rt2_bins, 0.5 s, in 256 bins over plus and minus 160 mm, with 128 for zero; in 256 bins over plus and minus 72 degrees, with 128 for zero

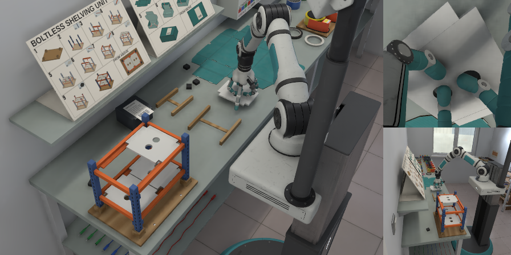R 472 -430 35, 0 0 -100, 100 0 0, 21, tips 0 -16 129, 100 -33 140, 14 13 132, -15 13 132, -89 -29 145. Base. Camera -273 1051 1417, 41 -59 -70, -82 -57 1

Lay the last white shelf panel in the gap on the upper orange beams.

0 128 154 142 128 128 128 245 128 128 128 128 128 128 128 128 128 128 128 128 128 128 128 128 128 128
